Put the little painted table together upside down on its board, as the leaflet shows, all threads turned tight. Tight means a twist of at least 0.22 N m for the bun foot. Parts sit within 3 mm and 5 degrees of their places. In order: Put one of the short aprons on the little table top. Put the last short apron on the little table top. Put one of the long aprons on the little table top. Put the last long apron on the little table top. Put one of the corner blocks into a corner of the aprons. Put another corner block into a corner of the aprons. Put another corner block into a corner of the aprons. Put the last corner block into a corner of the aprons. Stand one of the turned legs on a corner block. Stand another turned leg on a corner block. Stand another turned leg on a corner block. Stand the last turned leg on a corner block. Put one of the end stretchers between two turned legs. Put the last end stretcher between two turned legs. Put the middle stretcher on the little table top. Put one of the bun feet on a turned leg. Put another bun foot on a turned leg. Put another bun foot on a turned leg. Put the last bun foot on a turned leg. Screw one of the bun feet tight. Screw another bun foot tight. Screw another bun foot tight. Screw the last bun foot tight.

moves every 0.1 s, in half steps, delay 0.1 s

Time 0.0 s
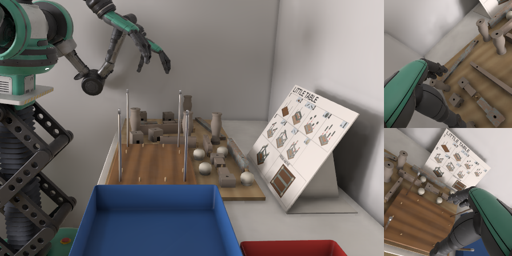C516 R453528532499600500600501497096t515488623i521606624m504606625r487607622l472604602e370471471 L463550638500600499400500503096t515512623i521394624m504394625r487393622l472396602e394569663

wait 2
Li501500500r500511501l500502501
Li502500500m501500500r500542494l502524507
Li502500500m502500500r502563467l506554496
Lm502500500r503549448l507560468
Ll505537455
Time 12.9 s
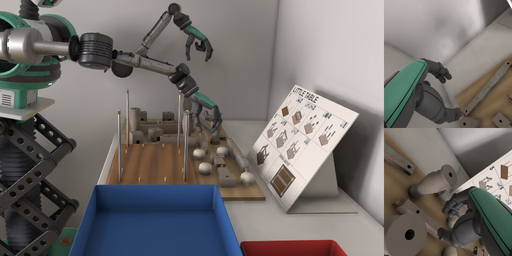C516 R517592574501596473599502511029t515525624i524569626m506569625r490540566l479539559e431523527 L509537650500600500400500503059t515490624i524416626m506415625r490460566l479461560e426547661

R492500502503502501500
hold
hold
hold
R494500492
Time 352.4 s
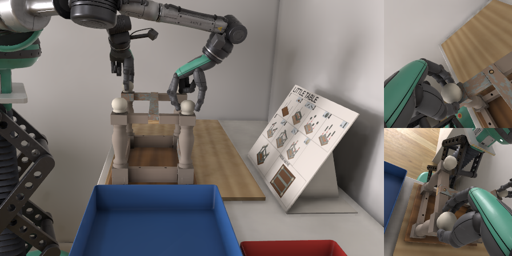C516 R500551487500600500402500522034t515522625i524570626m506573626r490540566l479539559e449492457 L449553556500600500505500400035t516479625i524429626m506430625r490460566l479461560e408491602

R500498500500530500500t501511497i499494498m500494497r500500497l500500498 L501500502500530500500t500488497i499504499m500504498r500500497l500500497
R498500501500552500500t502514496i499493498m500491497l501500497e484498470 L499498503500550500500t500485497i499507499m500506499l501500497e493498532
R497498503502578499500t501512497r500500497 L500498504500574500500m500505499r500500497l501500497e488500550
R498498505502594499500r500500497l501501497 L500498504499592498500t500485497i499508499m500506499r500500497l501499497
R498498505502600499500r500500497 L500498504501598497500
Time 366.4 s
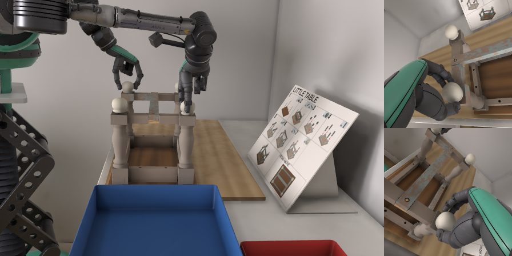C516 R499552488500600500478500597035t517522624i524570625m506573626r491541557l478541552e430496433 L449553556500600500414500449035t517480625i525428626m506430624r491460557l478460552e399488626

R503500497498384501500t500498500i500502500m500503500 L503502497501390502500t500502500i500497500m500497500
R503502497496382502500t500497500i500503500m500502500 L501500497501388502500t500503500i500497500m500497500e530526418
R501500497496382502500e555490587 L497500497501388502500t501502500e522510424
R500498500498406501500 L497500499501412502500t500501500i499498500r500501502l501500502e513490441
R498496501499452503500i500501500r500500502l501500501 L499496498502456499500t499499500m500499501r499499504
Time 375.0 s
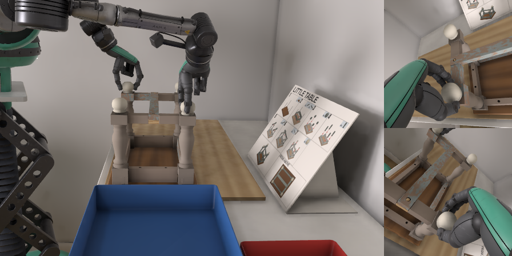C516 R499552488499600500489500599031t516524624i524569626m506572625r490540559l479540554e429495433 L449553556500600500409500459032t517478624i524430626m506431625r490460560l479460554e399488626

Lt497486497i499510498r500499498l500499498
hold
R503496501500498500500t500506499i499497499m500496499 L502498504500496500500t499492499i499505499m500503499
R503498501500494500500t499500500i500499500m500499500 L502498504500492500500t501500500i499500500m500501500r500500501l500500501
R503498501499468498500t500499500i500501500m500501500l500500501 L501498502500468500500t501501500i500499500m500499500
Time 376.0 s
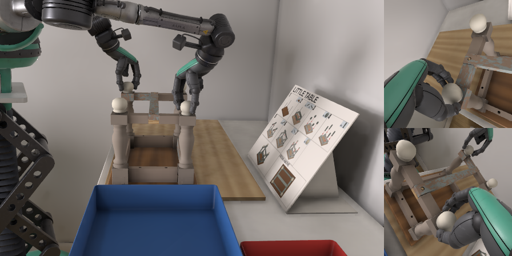C516 R499552487500600500433500574038t516521624i524572625m506576626r490541557l478541553e441492445 L450554556500600499448499414039t517482625i524427626m507428625r490459558l478459553e405491613

R500498500498406501500m500499500l500500501 L495500498501412502500t500501500i500497500r500500502l501501502e513494441
R498498501498452501500 L497498499502456499500t499499499i500499499m500499500r500502503l501501503
R497500499r500500502l501500502 Lr500502503l500500503
R500498500498498501500t499500500r500499504 L500498500500500500500r500502503l500500503
Rr500499504l500500502 Lt499500500i499500500r500500502
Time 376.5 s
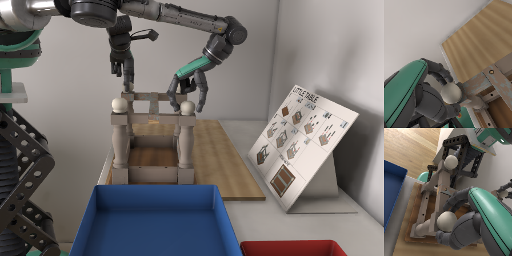C516 R500552487500600500402500520043t516518624i524576626m506576626r490541559l478541554e449491458 L449553556501600500507500400043t516483624i524424625m507424625r491460561l479460556e408492602

Rr500500504l500500502 Lr500500502
Rt500505500i499494500m500494500r500500504l501498504 Lt499496500i500504500m500505500r500499503l500501502
R497500499t500505500 L500498500500502500500
R497500499500504500500t500505500i500494500m500499499 L500498500500504500500t500496500i500504500m500505500
R500500500500508500500t500504500i500496500l500500501 L500500500500506500500t500501500i500504500m500505500
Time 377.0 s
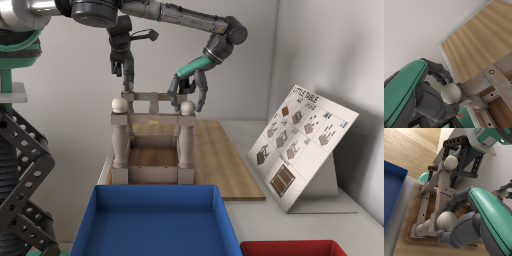C516 R500552487500600500402500520036t515522624i524571626m506573626r490540566l479539559e449491458 L449553556500600500506500400038t515481624i524427625m507428625r491460565l478460559e408492602

R500500500500516500500t500502500i500498500m500496499 L500500500500516500500i500504500
R500498500500530500500t500507499i499497499m500492499r500501498l500501498 L498500501500530500500t500499500i500499500m499500500
R498498501502552499500t500509498i499496499m500491499r500500497 L498500501500550500500t500494500i499501500m500502499r500500499e493498532
R499500503502578499500t501509498i499495499m500492498r500500497l501500497 L501500502499574498500t500489498i499503499m500504498r500500497l501500497e489504552
R499498503502594499500t501510498r500500497l501500498e457504432 L501498502499590498500t501486498i499505499m500506498
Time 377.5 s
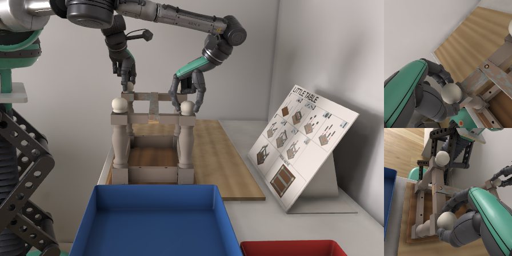C516 R499552487500600499409500543032t515524624i524569625m506573626r490541564l479540558e447492454 L449553556500600500483500401035t515480624i524429625m506431625r491460566l478461559e407491605

R500498504502600499500t501511497i499494498m500491497r500500497l501500498 L501498502502596499500t500486497i500506499r500500497
R500498504502602499500m500490497r500500497l500500498 L502498504502596499500r500500497l500500498e468484574
R502498504504602498500t500511497r500500497l500500498 L502498504500596500500t499486497i500507499m500507498l500500498
R503496505504580498500r500500497l500500498 L502498504499576498500r499500497l500499498
R503496503504540498500l500501498 L502498504499538498500r499500497l501499498
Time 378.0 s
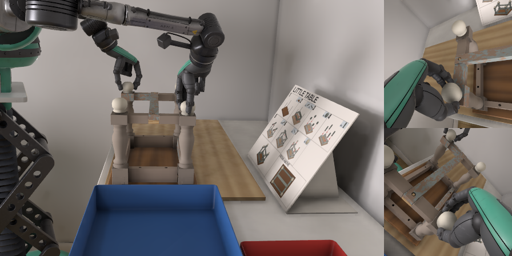C516 R499552488499600499476501597031t516525624i524569625m507572626r491540560l479539554e432494435 L449553556500600500414500449032t516478624i524430625m506432625r491460561l479460555e401488623

R503496503m499491497r499501498l500501498 L501498502500510500500
Lr500499498l500499498
hold
R503496501499498498500t499506499i500497500m500496499 L501498502500496500500t499493499i499503499m500504499
R503496501499494498500t499500500i500500501m501500500r500500501 L502498504500494500500t501500500i500499500m500501500r500501501l500501501
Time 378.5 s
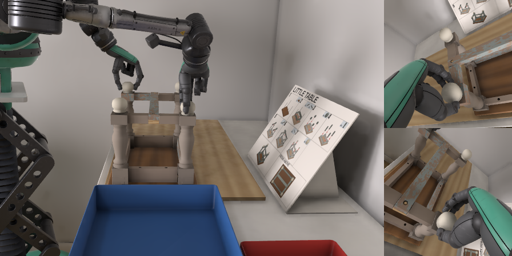C516 R499552488499600500493500600031t517524624i524568625m506572626r490541557l479541552e428496432 L449553556500600500407501464032t517478624i524430625m506432625r490459557l478459552e398488627

R504496498499468498500t500499500i500501500m501501500 L501498502498470501500t500501500m500499500
R503498497497426499500t500499500i500502499m500502500 L500500500498428501500t500501500i500498500m500498500
R503502497498396501500t500498500i500502499m500502500e577476577 L499502498498398501500t500501500i500498500m500497500e540516420
R505502496498384501500t500497500i500502500m500502500 L501502497501388502500t500502500i500497500m500497500e537514413
R505498497498382501500t500497500i500503500m500502500 L501500497501388502500t500503500i500497500m500497500
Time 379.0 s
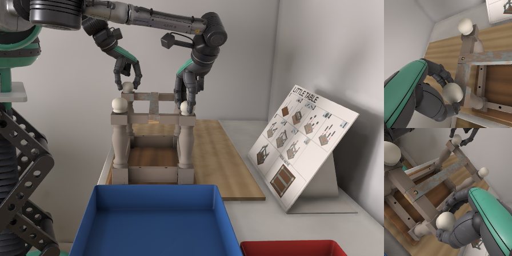C516 R499552488500600500450500586036t517522624i524571625m506574626r490541558l479541552e437493441 L449553556500600499432500427037t516481625i524428625m506430625r490460558l478460553e403490618

R502500499498382501500 L497498497501388502500e522514424
R500498500498408501500 L495498498501412502500t500500499i500498500m500497500r500500502l501500502e513490441
R500498500498454501500t499499500r500500502l500499502 L497498499502456499500t499499500m500497500l500500503
Ri500501500r500500504l500499503 L500498500r500500505l500500503
R497500499498498501500m500500499r500500504 Li499500500r500499504l500500503
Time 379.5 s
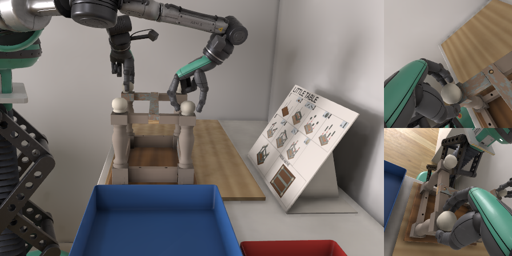C516 R500552487500600501402500521041t517519624i524574625m507576626r490541559l479540552e449491458 L449553556501600500507500400043t516483624i524424625m506425625r490461560l479460555e408492602

Rt499499500r500500504 Lr500499503
Rt499505500i500496501m500494500r500500504l501499505 Lt500495500i500505500m500505500r500499503l501501503
R500500500500502500500m500495500 L500500500498502501500i500505500r500500502
R500500500500504500500i500496500m500495500r500500502 L500500500498504501500t500495500i500505500m500505500
R500500500500508500500t500504500i500495500m500501500 L500498500500506500500t500499500i500501500m500501500
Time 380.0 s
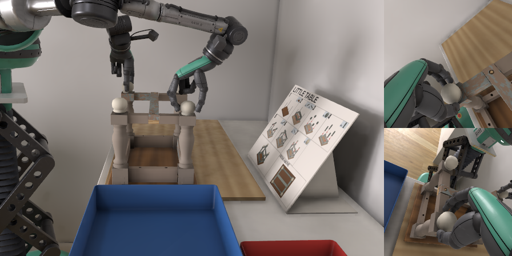C516 R500552487500600500402500520036t515522624i524572626m507574626r490541565l479539559e449491458 L449553556500600500506500400037t515480625i524428625m506428625r490460566l479461559e408492602

R500498500500516500500t500502499i499498499m500498499 L500498500502516499500t500495499i500502499m500502499r500500499l500500499
R500498500500530500500t500507498i499496499m500494498r500500498l500501498 L499500503500530500500t500489498i499504499m500504499r500500497l500500498
R498500501500552500500t501509498i499495499m499492498r500500497l501500497e483498468 L499500503500550500500t500485497i499506499m500506498l500500497e493498532
R496498502501578497500r500500497l501500497 L499500503500574500500r500500497e488500550
R498498505501594497500t501509499i499495499m499492498r500500497l501500497 L500500504500592500500t500485497i500507499m500506499r500500497l501499497
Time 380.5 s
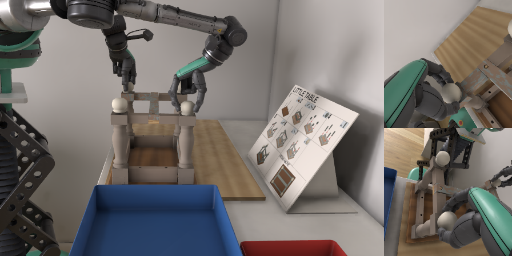C516 R500552487500600500409500542032t515525624i524569625m507574625r490541564l479539558e447491454 L450553556500600500484500401033t516478624i523430625m506431625r490460563l479461558e407491605

R500498504502602499500t501510498i499494499m500491498r500500497 L500500504499598498500r500500497
R501498506503602501500t501511498r500500497l500500498 L502500504501598497500t499485497r500500497l501499498e469488576
R503498505504602498500r500500497l500500498 L502500504502598499500m500505498r500500497l500500498
R503498505504580498500l500501498 L502498504502576499500
R503496503504540498500r500501497l500501498 L502498504500538500500t497485497r500499498l500500498
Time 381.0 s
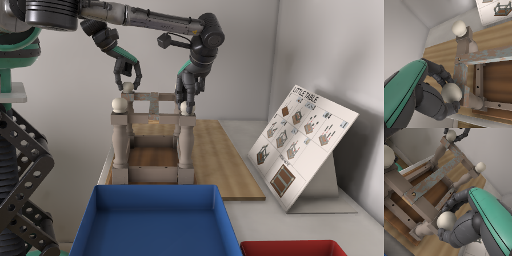C516 R499552488500600499476501597031t515525624i524569625m507573626r490540560l479539554e432495435 L449553556500600500414500449032t517478625i524431625m506431625r491460559l479460554e401488623

hold
R505498502t504512497l500501499
Lr499499499l500499499
Rt502506499i499497499m499496499 Lt498493498i499504499m500502499r500499500
R505498502499496498500t499500500i500499500m500501500l500499500 L501500502499496498500t501500500i500501500m500501500r500501500l500500501
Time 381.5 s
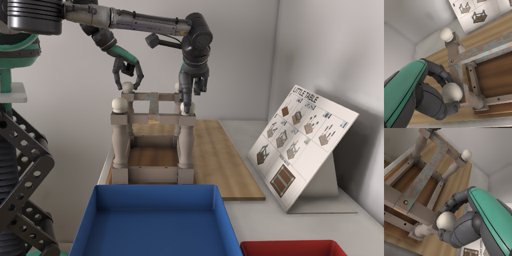C516 R499552488500600500493500600032t514524624i524568626m507573626r490541557l479541552e428496432 L449553556500600500407500463032t517478625i524430626m507431625r490459557l479459552e398488627

R504498500497468499500t499499500i500501500 L501500502500470500500t500501500i500499500m500499500r500501501l500501501
R504500498497426499500t499499500i500501500m500502500e558476550 L500500500498428501500t500501500i500498500m500498500
R503502497498394501500t499498500i500502500m500502500 L501502497498398501500t500501500i500497500m500497500e540518420
R505500496498384501500t500498500i500503500m500503500e577478590 L501500497501388502500t500502500i500497500m500497500e537516413
R503502497498382501500t500496500i499506500m500503500r500500503l501500502 L499502498501388502500t499503500i500496500m500495500r500500502l501500502
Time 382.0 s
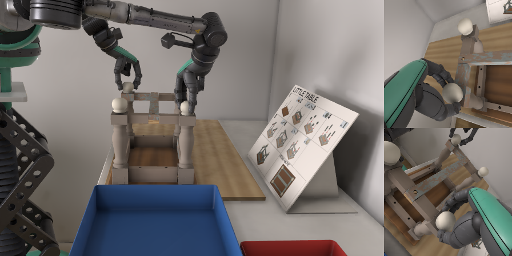C516 R499552488501600500450501586037t514522624i525571626m507575626r490541557l478540552e437493441 L450553556501600499432500427038t517481625i524428626m507429625r490460558l478460552e403490618

R504494500498382501500t501497500i499504500m500500499r500499504l500500504 L499496498501388502500r500500504l501502503e520510425
R498500501499406503500l500499504 L495500498501412502500t498500500r500501504l500501505e514492439
R498498501498452501500t501499500r500499505 L497498499502456499500r500500502
R497498499498486501500l501500502 Lr500500502l500499503
R500498500r500501503l501500502 Lr500500502l501500502
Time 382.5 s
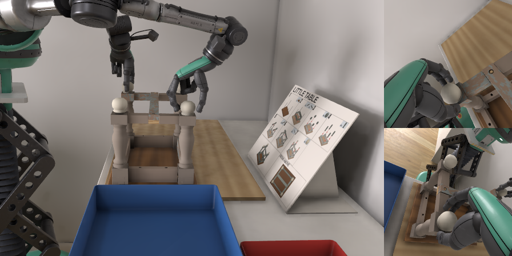C516 R500552487500600500402500521043t514518624i524576626m507576625r490540562l478539556e449491457 L449553556500600500507500400044t515483625i524424626m507424625r490460562l478461557e408492601

Rr500500502 Lr500500502
Rl500500502 Lr500500502
Rt500505500i500494499m500496500l500500502 Lt500494500i499506500m500505500r500500502l500500501
L500498500498502501500
R497498499500504500500i500494500m500496500 L500498500500504500500t500494500i500506500m500505500
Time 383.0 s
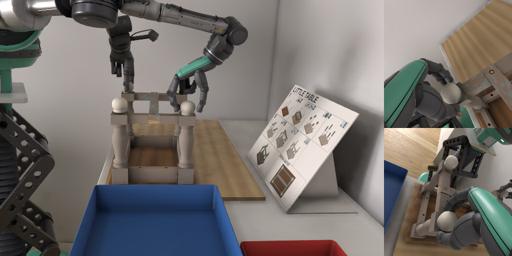C516 R500552487500600500402500520041t515519624i524575626m507575625r490540566l479539559e449491458 L449553556501600500507500400041t515481625i524425626m507426625r490460565l479461559e408492601

R497498499500508500500t500504500i500496500m500501500 L498500501500506500500t500498499i500502499m500502500
R500500500500516500500t500504500 L498500501500516500500t500493498i500503499l500500499
R501500502500528500500t501501500i500499500m499498500 L501500502500530500500t500488497i499505499m500504499r500500498l500500497
R499500503502552499500t501505499i499497499m499495499r500501499l500501499e483498468 L501498502500550500500t500484497i499507499m499506498r500500497l501500497e494498529
R496498502502578499500t501510498i499494499m500492499r500500497l501500497 L499498503500574500500l501499497e489506552
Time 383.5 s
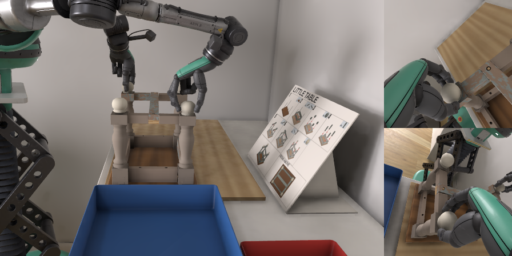C516 R500552487500600500405500532034t515524625i524570626m507575625r490540566l479539559e448491456 L450553556500600500494500400033t516478624i524430625m507430625r490460565l479461559e408491603

R497498503502594499500t501511497i499492498m500492498l501500497 L497498503499592498500t498485497m500505498r500500497l501499497
R498496505502600499500t501511497m500492498r500500497l501500497 L500498504499598498500r500500497
R501494506502602499500r500500497l500500498 L502496504501598497500t496486497r500500497l500500498
R502494508504602498500t501509498l500500498 L502496504501598497500t495486497r500500497l500500498
R504492509504580498500r500500497l500500498 L502496504502578499500
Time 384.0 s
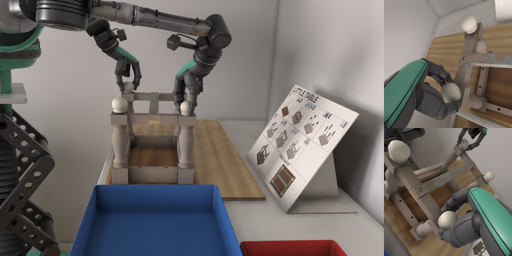C516 R499553487499600499458501591029t514526624i525568625m507574626r491540562l479539556e436494439 L450554556500600500425500434032t519478625i523430625m506431625r491460560l479460554e403489619

R505492506504540498500i498495499m499492497l500501498 L502496504500540500500i499508498r499499498l500499498
R504494505501512497500
Rt502513497m500494498r499501498l500501498
Lt500486497m500503499r500499499l500499499
hold
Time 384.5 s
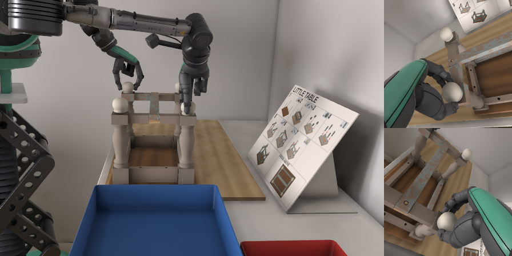C516 R499553488500600500494500600031t514524624i524567625m506572625r490540558l479540553e428497432 L449554556500600500407500464031t514477624i523430625m506432624r490460558l479459552e398488627

R504496500502498499500t501507498i499498499m500497499 L501498502499498498500t500493499i500504499m500501500
R504496500500494500500t500499500i500499500m499500500r500500501l500500501 L501498502499494498500t500501500i500501500m501500500r500501501l500501501
R504496500499468498500i500501500m500501500e530484522 L500498500500470500500i500499500m500499500
R504498498497426499500t500498500i500501500m500501500 L500500500499430503500t500501500i500498500m500498500
R503500497497394499500t500498500i500502500m500502500e575472578 L499500498499400503500t500501500i500498500m500497500e539518422
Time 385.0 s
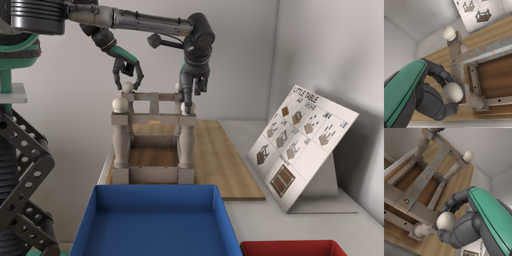C516 R499552488500600500484500599034t514522624i525569625m506574625r490540558l478541553e430496434 L449553556501600500411501455034t513480625i524429626m507431625r490460558l478459552e399488626

R503504497498382501500t500498500i500502500m500503500 L501502497501388502500t501502500i500497500m500497500e537518413
R505500496498382501500t500497500i500503500 L501502497501386502500t501503500i500496500m500497500
R502498499498382501500m500501500 L497500497501388502500t501503500e520510425
R500500500498406501500m500499500 L495502498501414502500e512490444
R498496501498452501500t500499500i499502500r500500502l500500502 L497496499502458499500t501500500m500498500r500500503l501501503
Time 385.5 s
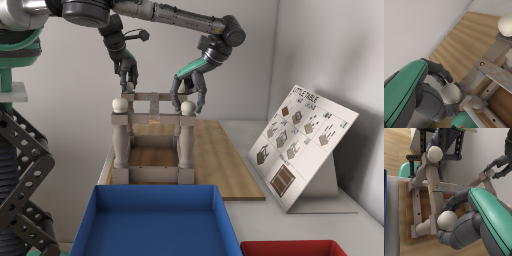C516 R500552487501600500408501540041t514519624i525573625m507577625r490540558l478541553e447491454 L450554556500600499488499401042t514483625i524424626m506427625r490460558l478459552e408493605

Ri499502500r500500504l500500503 L498498501500488500500r500500504l501501504
Rl500500503 Lt501499500i500501500r500501503l500501503
Rt501500500i500501500l500500503 L500500500m500499501r500500502l500500502
Rt501505500i500495500m500495500r500500504l501499504 L500500500500502500500t500494500i500506500m500504501r500499505l500500504
R500500500r500500504 Lr500499504
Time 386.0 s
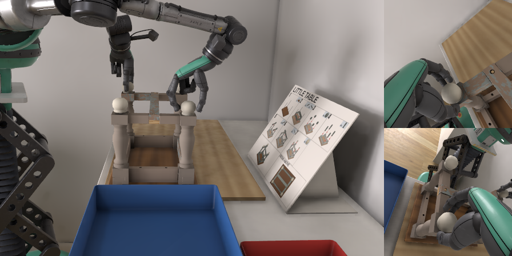C516 R500552487501600500402501520042t514518624i524575625m507576625r490540562l478540556e449490458 L449553556500600500507500400043t515483625i524424626m506425625r490461562l478461556e408492602

R500500500500502500500i500495500m500495500l501499502 L500500500500504500500t500494500i500506500m500505500
R500500500500506500500t500504500i500496500m500501500 L500500500500508500500t500498499i500501499m500501499
R500500500500516500500t500501500i500499500m500498500 L501500502500516500500t500493499i500503499m500502499r500500499l501500499
R498500501500530500500t500506499i499497499m500495499r500500499l500500499 L501498502500528500500t501488497i499505498m500504498r500500497l501500497
R498500501500552500500t501509498i499496499m499493498r500500497l500500497 L499498503502550499500t501485497i499507499m500505499e493500532
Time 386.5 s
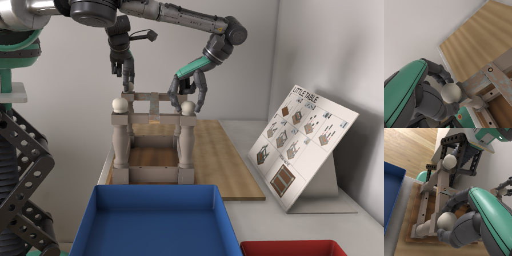C516 R500552487500600500403500526034t515523624i524569626m507574626r490540566l479539560e449491457 L449553556500600500500500400034t515480624i524430625m506430625r490460566l479461559e408491602

R498498501502578499500t501508498l501500497 L499498503501576497500i499506499r500500497l500500497e489504552
R498496505502596499500t501508498i499496499m499492497r500500497e457504430 L499498503499590498500t499485497i499507499m500505499r500500497
R499496507502600499500t501508498i499495499m500491497r500500497l501501498 L500498504500596500500t497486497r500500497l500500498
R501494506504602498500t500509498i499495499m500490497l500500498 L502498504500598500500t495486497r500500497l501499498e469490576
R503496505504602498500m500491497r500500497l500500498 L502498504499598498500r500500497l501499498
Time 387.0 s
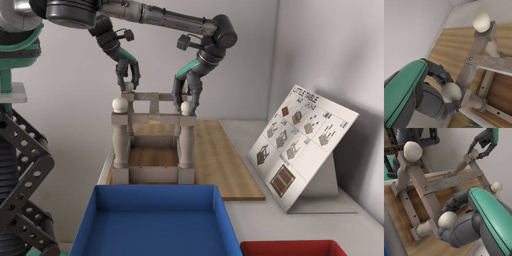C516 R499553487500600499442501582030t515525624i524568625m506573625r490540562l479540556e439492443 L449554556500600500438500422032t518478624i523430625m506431625r490460561l479461555e404489615

R504494505504580498500l500500498 L502498504499576498500
R504494505504540498500t502510498r500501497l500501498 L503496501499540498500i500508498r500499498l500500498
Rl500501498
hold
Rt503513497m499493498r500501498l500501498 Lt500487497r499499499l500499499
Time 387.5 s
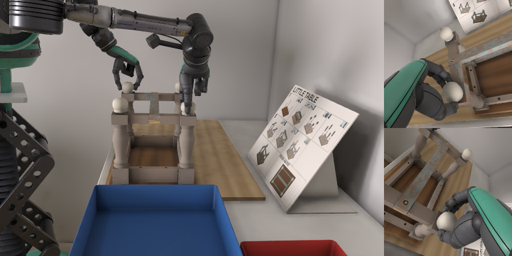C516 R499553488500600500493500600032t514523624i524568625m507572625r490541558l479540553e428496432 L449554556500600500407500464031t514477624i524430625m506433625r491459557l479460552e398489628

Rt501506499i499497499m500496499r500500499l500500499 L502498499500498500500t500493498i500504499m500501499r500499500
R502496499500496500500t499500500i500499500m501500500r500500501l500500501 L502498499500494500500t501500500i499500500m500501500r500501500l500500501
R504498498500468500500t500499500i500501500m500501500 L502498499500468500500t500501500i500499500m500499500r500501501l500501501
R503498497497424499500t500499500i500501500m500502500r500500501e558478550 L499498498498428501500t500501500i500498500m500498500
R502500495497394499500t500498500i500501500m500502500 L499500498498398501500t501501500i500497500m500497500e538510421
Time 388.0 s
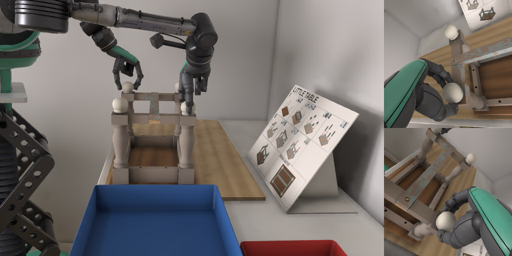C516 R499552488500600500477500597035t514522624i524571626m507573625r490541558l478541553e430495434 L450553556500600500414500449035t513480624i524429625m506432625r490459558l478460552e400489626

R502502495498386501500t500497500i500502500m500502500 L499502498501388502500t501502500i500497500m500497500
R500502496498384501500t500497500i500502500m500503500e563488590 L499502498501386502500t501503500i500497500m500496500e530528418
R501500497498382501500 L497500497501386502500e521506422
R500498500498408501500i500503500m500501500r500500502l500499501 L495498498501412502500t501501500m500497500r500500502l501500502e513488441
R498498501498454501500m500498500 L497496499503458501500t501500500r500500504l500500502
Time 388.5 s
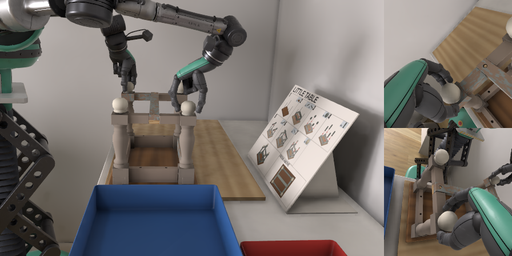C516 R500552487501600501405500531042t514519624i524574626m507578625r490541558l478541553e447491454 L450553556501600499496499400042t514483624i524425625m506427625r490459558l478460552e408493605

R497498499498486501500t501499500l500500502 Lt501499500l500501505
Rr500500502l501498503 L497500499500500500500m500499500
Rl501498503 L498500501r500500502l501501504
Rr500500502l501499503 Lr500500502
R500500500t500505500i499494500m500495500r500499505l500501503 Lt500495500i500505500m500504501r500500504
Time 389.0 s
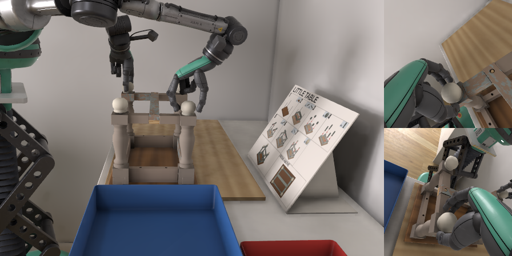C516 R500552487500600500402500520043t515518624i524576626m507575625r491541561l479538557e449491458 L449553556500600500507500400042t515482624i524425625m506425625r490460563l479461558e408492602

R500500500500502500500 Ll500500501
R499500498500504500500i500494500m499495500 L500500500500504500500t500495500i500505500m500505500
R499500498500506500500t500504500i500496499m499500499 L500500500500508500500t500499500i500502500
R500500500500516500500t500501500i500498499m500498499 L501500502500516500500t500495499i500502499m500502499r500500499
R501500502500530500500t501506499i500497499m500495499r499501499l500500499 L501500502500528500500t501489498i499505499m500504499r500500497l501500498
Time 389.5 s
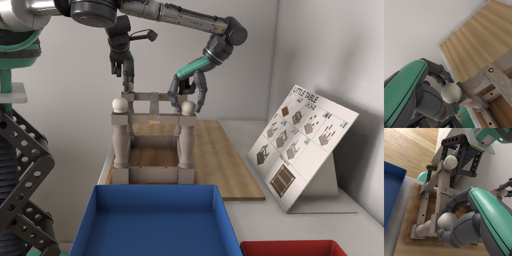C516 R500552487500600500403500523033t515522624i524568625m506573625r491540566l479539559e449491458 L449553556500600500502500400035t515480625i524429626m506430625r490460566l479461560e408492602

R499498503500552500500t501509498i499496499m500493498r500500497l501500497 L499500503500550500500t501485497i499506499m500505498e493498532
R497498503500578500500i499495499m500492498r500500497 L499498503500574500500t500486497r500500497l501500497e489506552
R498498505502596499500t500508498i499495499m500491497r500500497l501501497e456502428 L501498502499590498500t499487498i500506499m500504499r500500497l501500497
R501496506502602499500t501509498i499495499m499490497r500500497 L502498504499596498500i499507498m500504499
R503494505504602498500t500510498i499495499r500500497l500500498 L502496504501598497500t497486497i499508498m500505499r500500497l500500498
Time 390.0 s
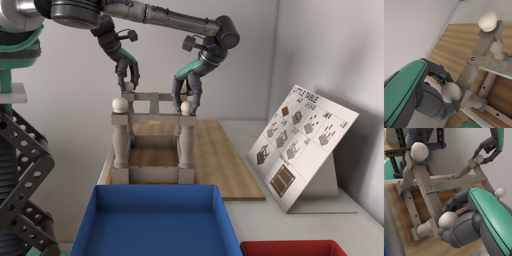C516 R499553487499600499435500576029t515526624i524567625m507573626r490540562l479540556e443492447 L449554556500600500445500416032t517478624i524430625m506431625r490460561l480461556e406491612

R503494507504602498500r500500497l500500498 L502498504502598499500l500500498e464496578
R504494505504580498500r500500497l500500498 L501498502500576500500r500500497l500500498
R504494505504540498500t501509498l500501498 L503498501499538498500m500502499l500499498
Rr500501498l500501498
R507496501501502497500 Li500510498r499499499l500499499
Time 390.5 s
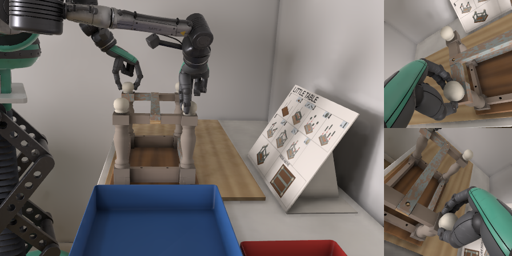C516 R499553488499600500493500600029t515525624i523565625m506572626r491540558l479541552e428496432 L449554557501600500407501464029t514476624i523429625m506434624r491460558l479461553e398489628

Rt500511497l500501499 L503498497
Rr499501499
Rt500506499i500499500m500496499r500501500 Lt501494499i499505499
Rt500500501i500499500m500499500r500500501l500499500 Lt500501500i499500500m500501500
R504496498500496500500t500499500i500501500m500501500r500499501 L503498497498496501500i500499500m500499500r501500500
R504496498500492500500t499499500i500501500m500502500 L503498497498492501500t500501500i500498500m500498500
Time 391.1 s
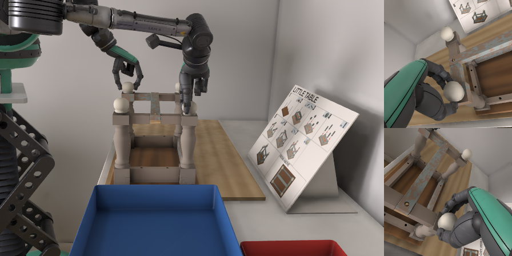C516 R499553488500600500493500600030t516524624i524566625m506572626r490541557l478542551e428496432 L449553557501600500407501464031t513477624i523429626m506434624r490459557l479460552e398489628

R504498498499472498500t499498500i499502500m500502500 L501500497500470500500t501501500i500498500m500497500
R501500497497436499500t499498500i499502500m500503500e549476544 L499502498501436502500t501502500i500497500m500497500e530510446
R500502496498410501500t499496500i499507500m500503500r500500502l500500502 L499502498501410502500t501503500m500497500e535510429
R503500497498402501500i500507500m500501500r500500504l501499503 L499500498501402502500e533510423
R502500499498422501500r500499504l501498504 L499500498500422500500
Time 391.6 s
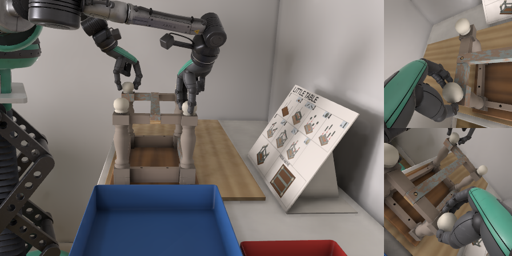C516 R499552487501600500454500589038t516520625i523571625m506576626r490540558l478541552e437492440 L449553556500600500429500430038t513481624i523425626m506430624r491459557l479460552e403491618

R500498500498460501500r500498503l501499505 L497500499500460500500m500499500
Rr500500502 Lt501500500m500497501r499501504l500501502
R496498500r500500502l500500503 Lm500496501
Lr499500504
R502500499t500505500i500495500m500494499r500501503 Lt501494500i500505500m500504500r500500506l500500506
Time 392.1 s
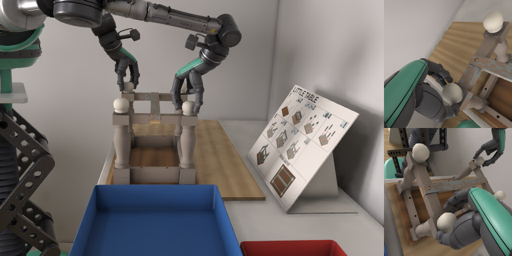C516 R500552487500600500426500567043t515518625i523576625m506576626r490539563l479539558e443491448 L449553556501600500458500409041t514482624i523425626m506426625r490460560l479461554e406493611

R505500502i500489500l500500501 L499498498501500502500t501489500m500504500
R505498502t500505500i500493500m500494500 L498496496t501495500i500506500m500504500
Rt500504500i500495500m500500499 Lt501502500i500503500m501504500
R502498499500502500500t500506499i500497499m500496499r500500499 L500498500500502500500i500501500m501504501
R502500499500504500500t501516496i499492498m500491497r500500497l500500498 L500498500500504500500t500498499i500503499m500499500
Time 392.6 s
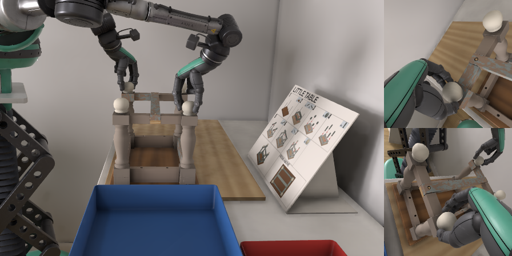C516 R500552487500600500426500567034t516522625i524569626m506573626r490540566l479539560e444491449 L449553555500600500458500409034t515479625i524428626m506430625r490460566l478461559e406493610

Rt502526492i498487496m499485495l501500497 L500498500500516500500t501486497i499508498m500503498r500499499l501500499
R500498500502502499500t502526491i498486496m499485495r500500497 L500500500500536500500t501478495i499512497m499508496r500500497l501500497e491484524
Rt502527491i498484495m499483494r500500497l501501497 L501498502500556500500t501482496m500508497
Ri498485496 L503498501500570500500t500480495i499513497r500500497l501500497
R502498504500514500500i498486496r500500497l500500498 L503498501499574498500t499478494i499515496m500508497r500500497e472478555
